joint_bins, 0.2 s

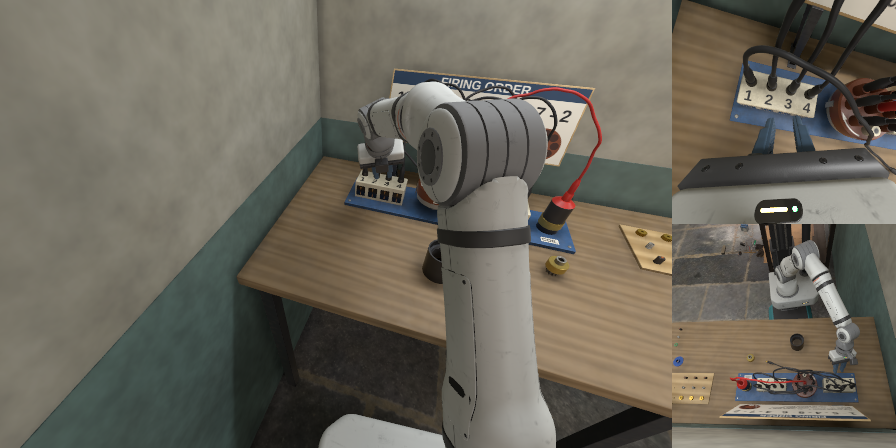R joints -20 33 81 -21 45 22, 724 184 133, 45 -11 -89, 14 -97 19, 25. Torso joints 362. Base. Camera 5 167 599, 72 15 -68, 21 -98 0

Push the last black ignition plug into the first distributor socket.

136 124 132 135 144 92 58 128 128 128 128
